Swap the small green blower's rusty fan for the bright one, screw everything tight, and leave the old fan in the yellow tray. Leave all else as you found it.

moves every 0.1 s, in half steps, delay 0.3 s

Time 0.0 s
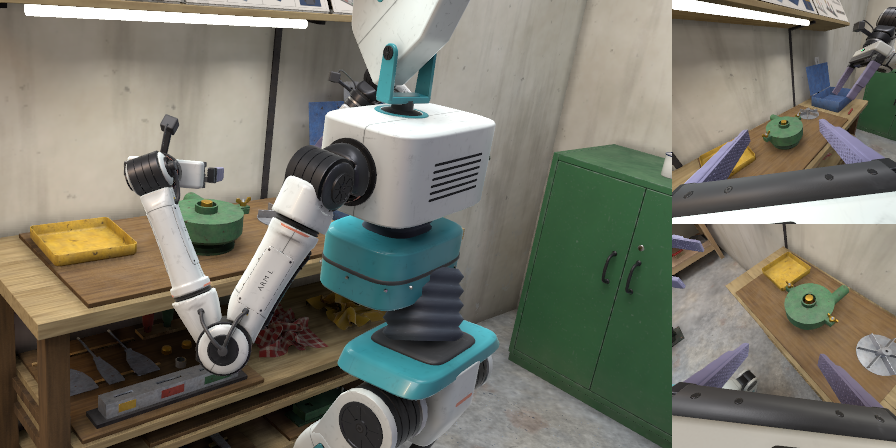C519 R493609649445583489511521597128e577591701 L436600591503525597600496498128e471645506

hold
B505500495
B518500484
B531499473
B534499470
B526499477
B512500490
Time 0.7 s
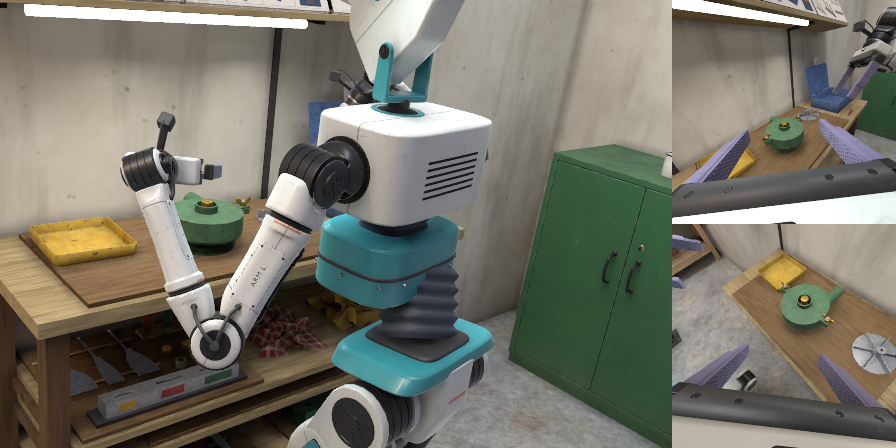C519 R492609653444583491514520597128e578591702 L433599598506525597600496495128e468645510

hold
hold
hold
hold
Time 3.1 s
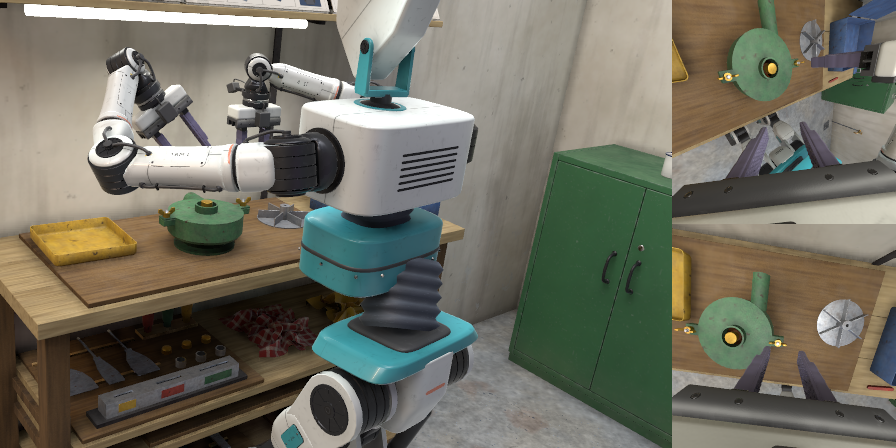C519 R459627687501600500576500566050e531576697 L435613638556581517560446559059e413590557

R500500500 L437524519490508551500
L454510514492508538500
L475502507496508522500
L492500502
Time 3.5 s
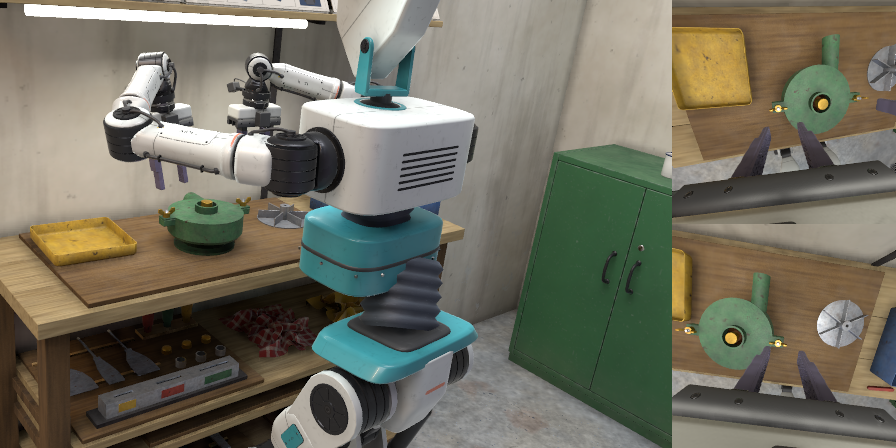C519 R459627687500600500576500566050e531575697 L417626645513599503572489568050e415579570

hold
hold
hold
hold
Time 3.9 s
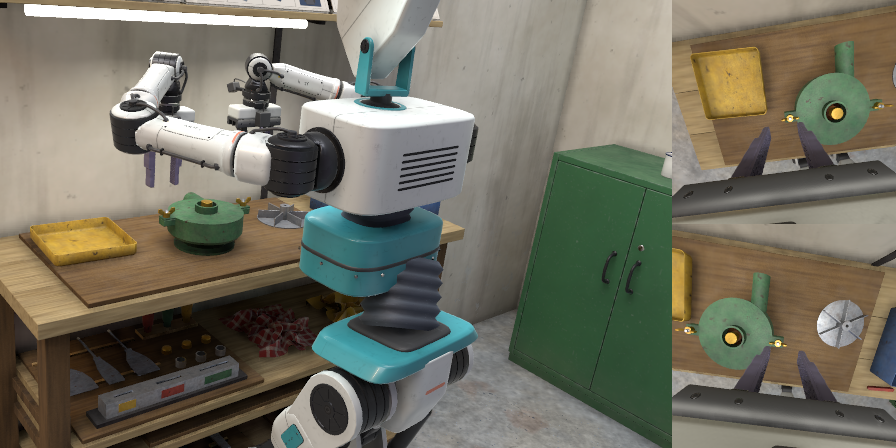C519 R459627687500600500575500566050e531576697 L413627646500600499575501566050e416576573

R511516497 L489516503
R525534494 L475534507
R533546492 L468544512
R533548492 L466548512
R525546494 L475546507
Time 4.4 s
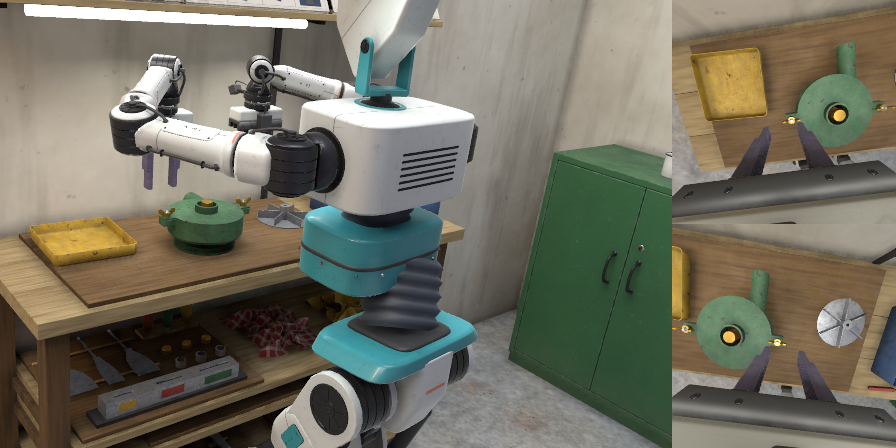C519 R461629686500600500575500566050e532576698 L411629646500600500575500566050e416577573

R513542496 L487540504
R506536498 L496536501
R502532499 L498532501
R500522500 L500522500
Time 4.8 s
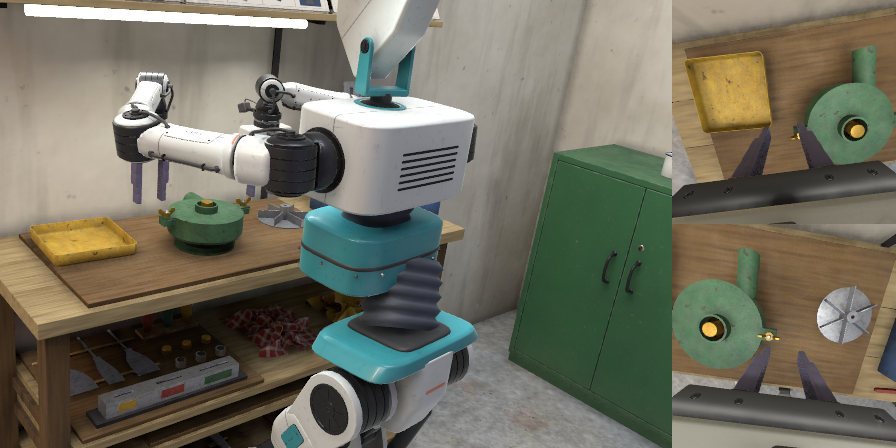C519 R467640685500600500575500566050e539582701 L405639648500600499576500566050e417581575

R501512504 L499512496
R502506520 L498504480
R503502537 L497502463
R490500543 L510500455
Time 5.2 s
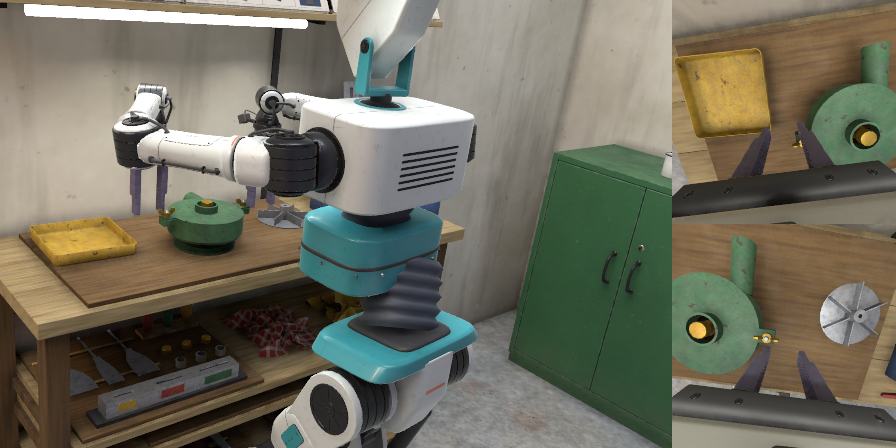C519 R467646685500600500575500566050e540586701 L405645649500600500576500566050e417584575

R474498539 L525500459
R461498530 L537500470
R456498513 L544500487499502498500
R460498491 L540498509
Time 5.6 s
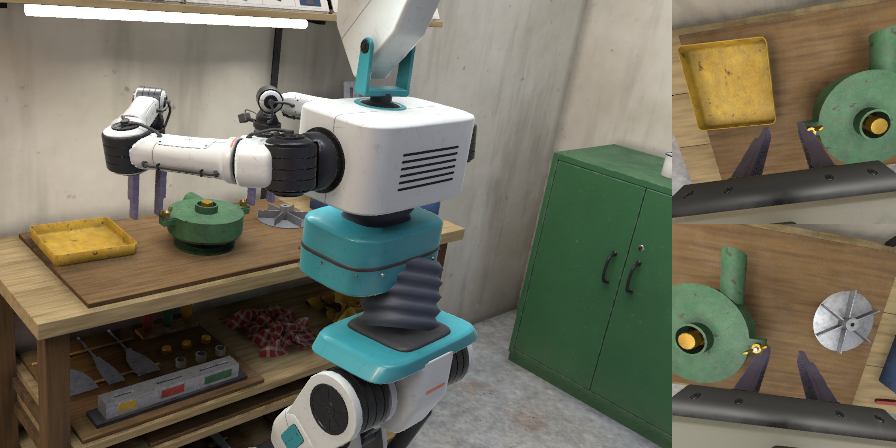C519 R466646692500600500575500566050e541586701 L406646641499600500575500566050e414585568

R470498476 L531500526
R484500461 L518500540
R503500453 L497498547
R522500456 L478498544
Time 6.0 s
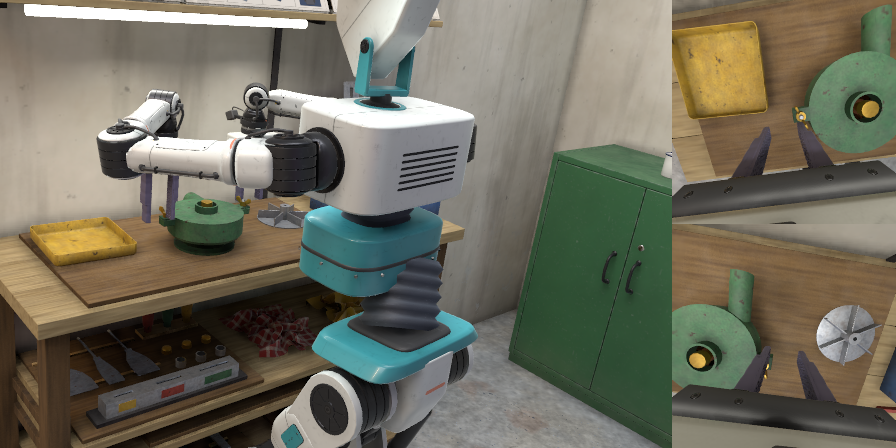C519 R458646693501600500575499566050e533584697 L414646640499600500576500566049e413586564

R537500464 L462498534
R545500484 L456500515
R543500504 L457500496
R532500524 L468500476
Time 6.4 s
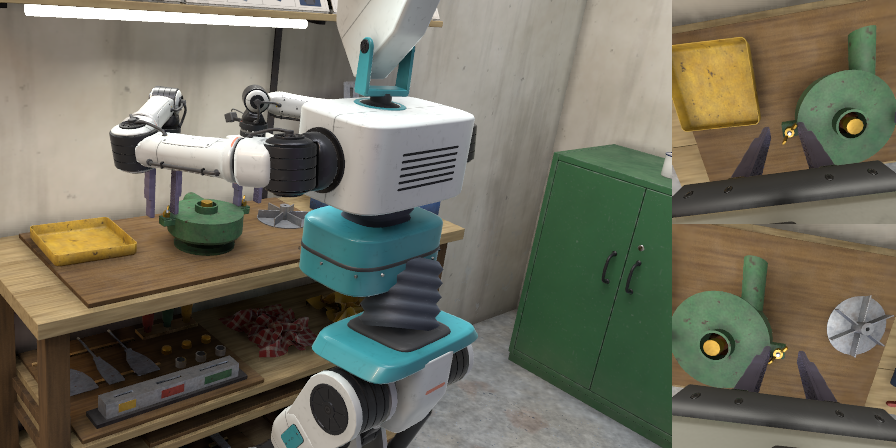C519 R460646685500600501576500566050e533585697 L412646649501600500576500565050e416585573

R518500539 L480500460
R499500546 L501500454
R480500546 L520500454
R465500536 L535500464
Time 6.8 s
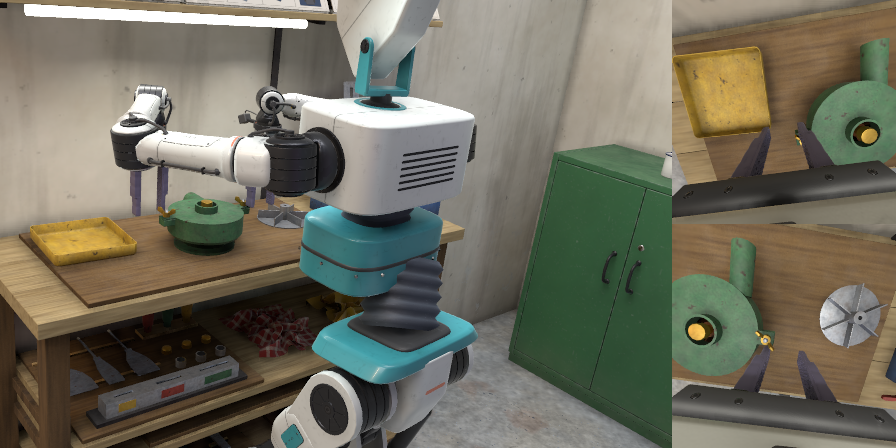C519 R467646687499600500575500566050e540586701 L405645647500600500576499565050e416584574

R456500519 L544502479
R457500496 L542500502
R465498479 L535500521
R480498466 L522500537
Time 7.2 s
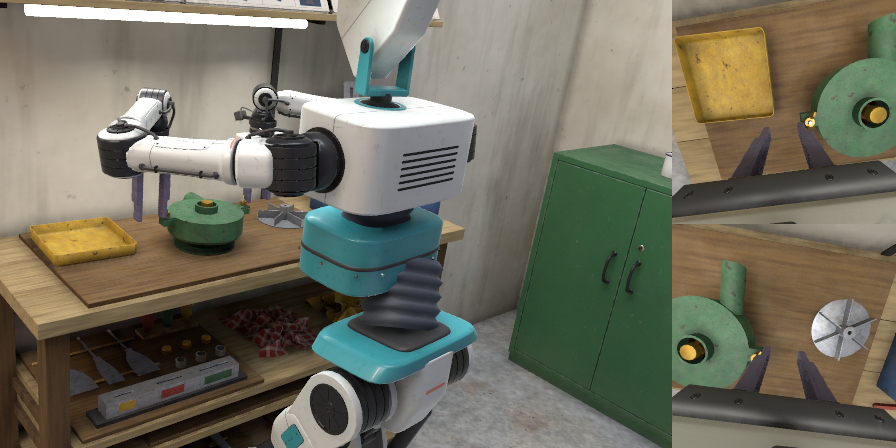C519 R462646695500600499575500566050e538585700 L409645638500600501576500565050e413585564

R497500455 L504500547
R518500455 L484498544
R534500461 L466498539
R544500479 L456498521
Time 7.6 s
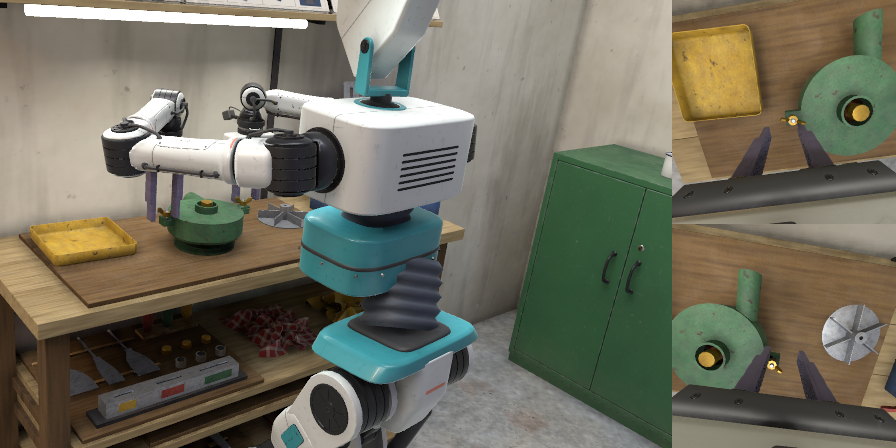C519 R457646690500600500576500566050e531584696 L415646643500600500576500565049e414586567

R544500499 L457500502
R535502519 L463500482
R524502532 L476500468
R505500544 L495500456
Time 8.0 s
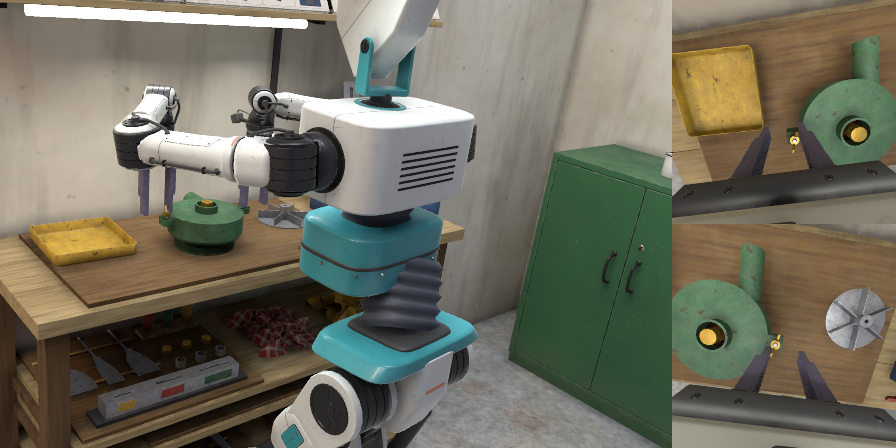C519 R464645684500600501576500566050e536586699 L408645650501600500576500565050e417585575

R485500548 L515500452
R470500538 L532500461
R459500525 L543502475
R457498502 L545500497
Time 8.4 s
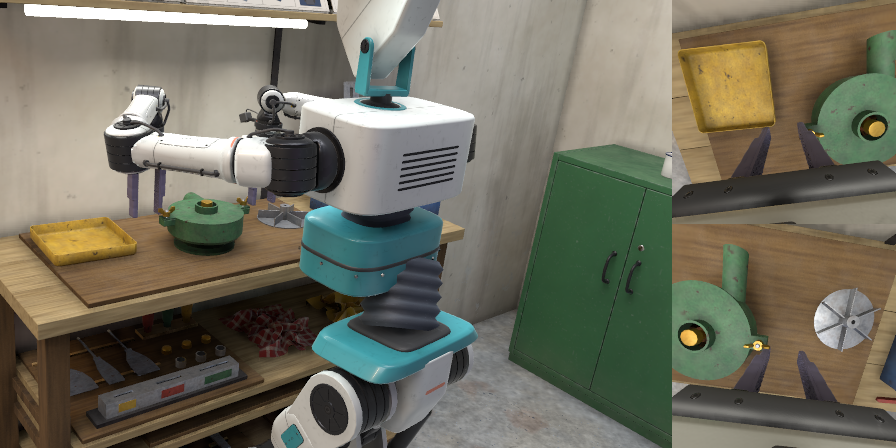C519 R467646691500600500575500566050e541586702 L405645643500600501576500565050e415585569

R460498485 L538500516
R474498470 L526500532
R491500457 L509500543
R513500454 L489498547
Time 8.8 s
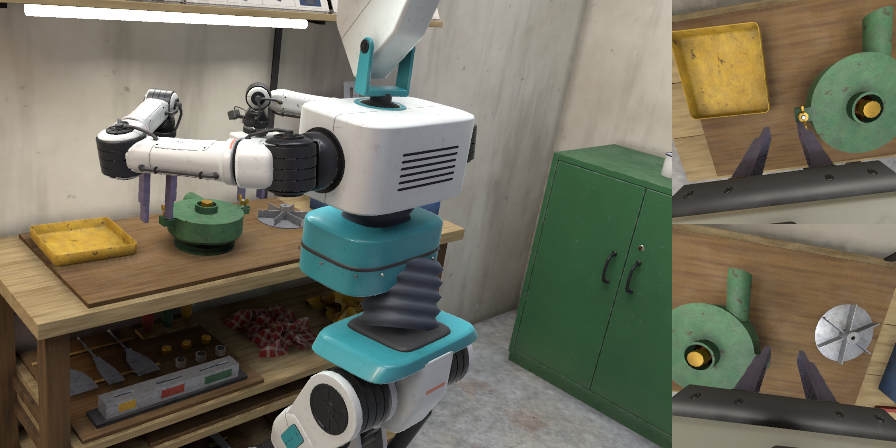C519 R459646694501600500575499566049e534585698 L413645639499600500575500566049e413586563

R530500460 L471498542
R540500473 L458498527
R545500491 L454500507
R539500511 L461500487
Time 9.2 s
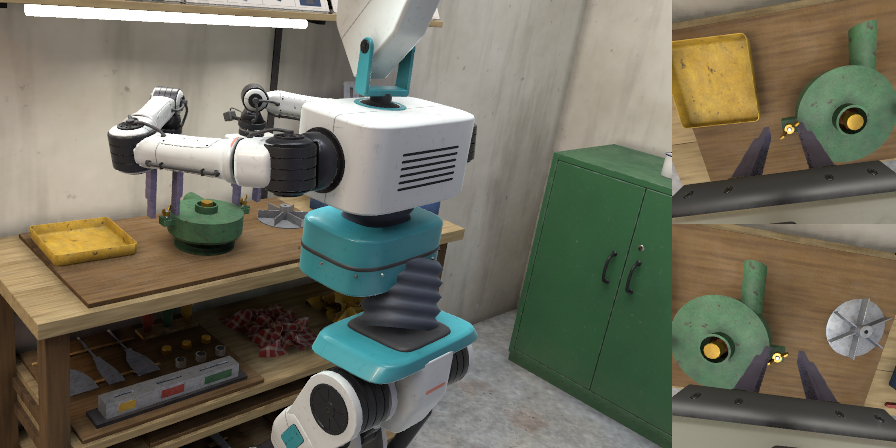C519 R458645686500600501576500566050e532585697 L413645647501600499576500565050e416585572

R528500529 L472500471
R511500543 L489500457
R492500548 L508500452
R473500542 L527500458
